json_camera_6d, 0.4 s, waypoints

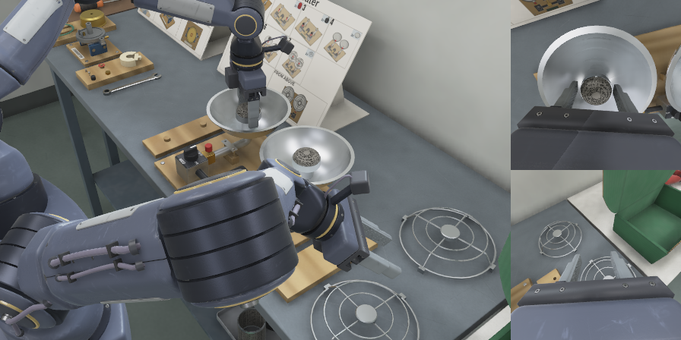R 201 129 815, 79 45 41, 3 64 -77, 54. L -16 -126 1166, 0 76 65, 30 62 -72, 66. Base. Camera 765, -1 -76 -65
{"right": {"position": [0.201, 0.129, 0.815], "rotation": [0.608, -0.618, -0.498, 0.027, 0.643, -0.766], "gripper": 0.054}, "left": {"position": [-0.016, -0.126, 1.166], "rotation": [0.954, -0.197, 0.226, 0.300, 0.623, -0.722], "gripper": 0.066}, "base": [0.000, 0.000, 0.000]}

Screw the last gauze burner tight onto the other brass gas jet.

{"right": {"position": [0.201, 0.129, 0.815], "rotation": [0.608, -0.618, -0.498, 0.027, 0.643, -0.766], "gripper": 0.054}, "left": {"position": [-0.016, -0.125, 1.167], "rotation": [0.697, -0.466, 0.546, 0.718, 0.455, -0.527], "gripper": 0.066}, "base": [0.000, 0.000, 0.000]}
